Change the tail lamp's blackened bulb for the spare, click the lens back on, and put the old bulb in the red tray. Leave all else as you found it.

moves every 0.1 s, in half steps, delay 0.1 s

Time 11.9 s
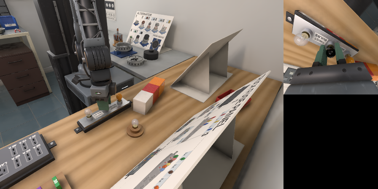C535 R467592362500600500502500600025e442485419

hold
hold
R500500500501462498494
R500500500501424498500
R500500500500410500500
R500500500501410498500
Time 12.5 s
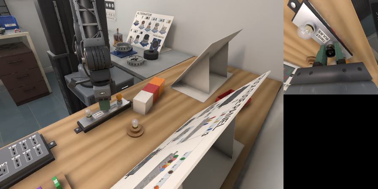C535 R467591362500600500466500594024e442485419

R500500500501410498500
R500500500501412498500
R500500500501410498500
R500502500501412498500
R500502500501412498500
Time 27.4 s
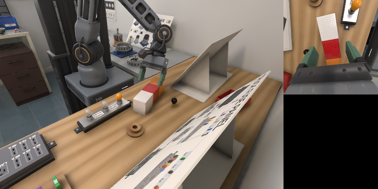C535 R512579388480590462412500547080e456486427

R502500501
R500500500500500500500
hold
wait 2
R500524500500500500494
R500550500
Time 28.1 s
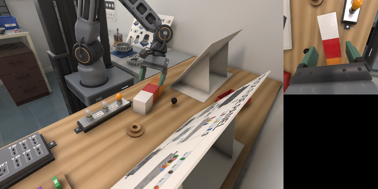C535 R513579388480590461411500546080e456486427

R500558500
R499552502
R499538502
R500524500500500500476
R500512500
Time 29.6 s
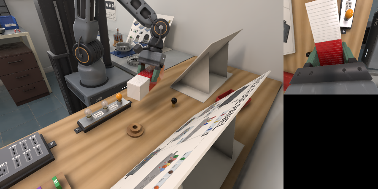C535 R506573384478590463414500551057e450485428

R408496447499516502500
R410498448499514502500
R410500448500514500500
R410500448500514500500
R412504449499514502500
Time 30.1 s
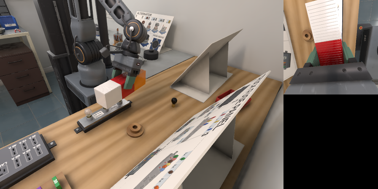C535 R481572370473590467422500563057e438483431

R424524456497514501500
R444544469497514501500
R470556484499510502500
R491554495
R500534500
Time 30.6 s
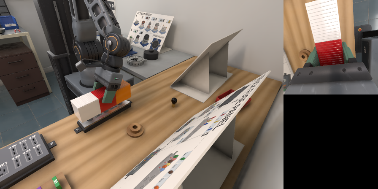C535 R465582361469590469430500571057e440484428

hold
hold
R500500500
R500502500
R500508500
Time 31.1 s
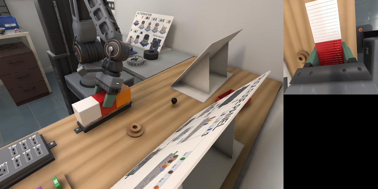C535 R465585361469590469430500571057e442484425

R500514500
R500516500
R500514500
R500514500
R500514500
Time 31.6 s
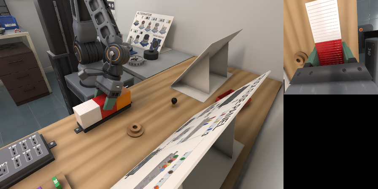C535 R465588361469590469430500571057e444484423

R500514500
R500520500
R500522500
R500518500
R500506500
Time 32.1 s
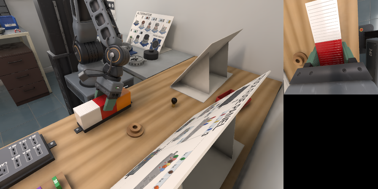C535 R465590361469590468429501571057e445484422

R500496500
R500494500
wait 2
R500494500500500500510
R500494500500500500509
hold
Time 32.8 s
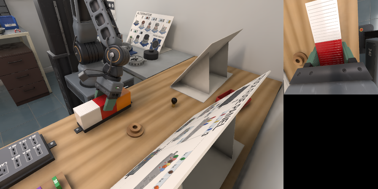C535 R465590361469590468429501571057e444485423

hold
hold
hold
hold
hold
R500468500503500499508
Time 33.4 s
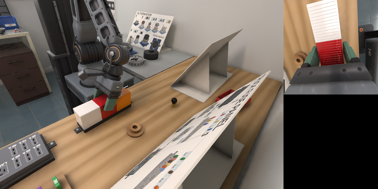C535 R465589361469590468429501571066e444484423

R502438501
R511436504504506489500
R526448507511514478490
R548472510514518473500
R566492514515518472500
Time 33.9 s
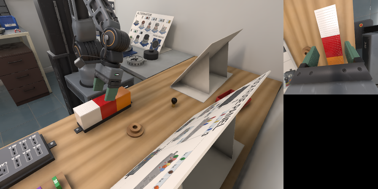C535 R468576362475593474433503574074e437483431

R576502518515516472500
R578506519515516472500
R579506520515518472500
R580506518515518472500
R579506517515518472500
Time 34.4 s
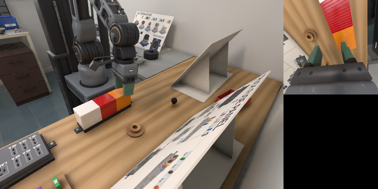C535 R488575366499599490448508585056e441484427

R579504517515518472500
R579504517516516470500
R578504519516516470500
R580504518513518471500
R580504518513518471500
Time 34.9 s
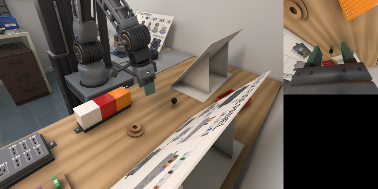C535 R510576372525597503464507593056e447485422

R577502516515518472500
R573502514515518472500
R563502512512514477500
R543502510509510482500
R523502504
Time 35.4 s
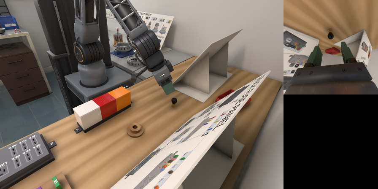C535 R531577376549586509481501598056e453487418

R508502502502502497500
R502500501
R500500500
hold
hold
hold
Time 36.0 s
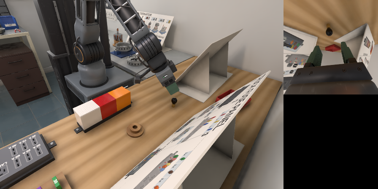C535 R534577377554584509483500599056e454487417

R507526500500500500486
R513550501
R518560501
R518558501
R518550501
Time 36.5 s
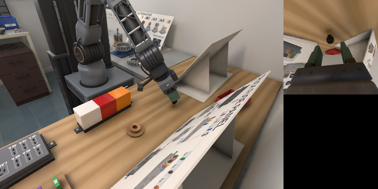C535 R537587377554584510483500599049e460490413

R515542502498502499500
R510530503
R505520503500500500477
R503510499
R501504498
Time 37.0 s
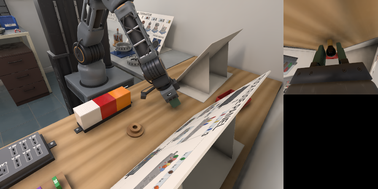C535 R540596377554584509483500599033e467494409

hold
hold
R500470500500500500494
R506440501500496500500
R533436503501488498500
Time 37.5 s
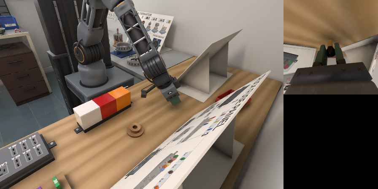C535 R540594377554584509483500599024e466493410

R566448502502482497500
R587472503503480495500
R597490505503480495500
R600500504501482494500
R601502507501482494500
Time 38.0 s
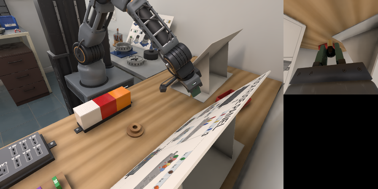C535 R561583378554582520466499594024e472497409

R600500509501484494500
R602500510501482494500
R602500512503482495500
R600504511503482495500
R595516513502480492500
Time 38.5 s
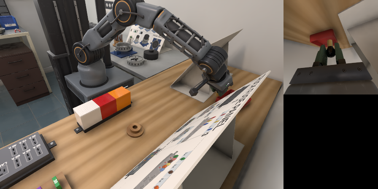C535 R589583382552579531450499587024e490513404

R581532513502482492500
R549546508503486495500
R517552503502492497500
R503542499
R500528500
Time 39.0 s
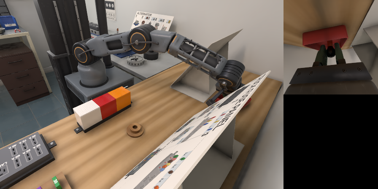C535 R603593384551577539440500580024e503537401

R498514499
hold
hold
R498506499500500500512
hold
hold
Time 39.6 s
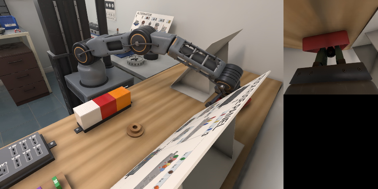C535 R603595384552576539440500580024e503538401

hold
hold
hold
R500494500
R501468498
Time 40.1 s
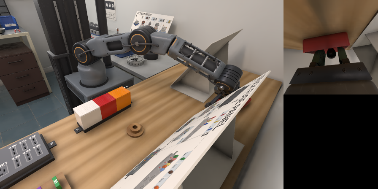C535 R603596384551576539440500580036e503538400

R498438499
R485418491500502500500
R466412482500504500540
R450418475500506500540
R442430472500508500540
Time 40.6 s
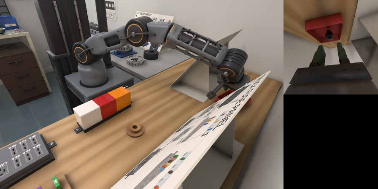C535 R601581382552576538441500580036e499528401

R448444474499508502540
R461460479499506502540
R479480488500502500535
hold
hold
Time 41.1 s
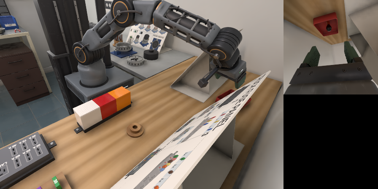C535 R588566376554577534446501584077e489513401

hold
hold
hold
hold
hold
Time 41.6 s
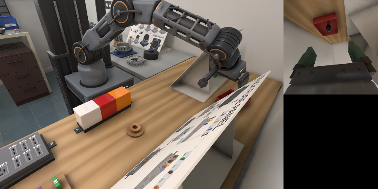C535 R588566376554577535446501584094e489514401

hold
hold
hold
hold
hold
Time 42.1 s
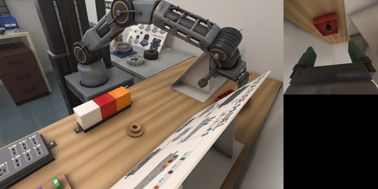C535 R588566376554577535446501584094e489514401

done
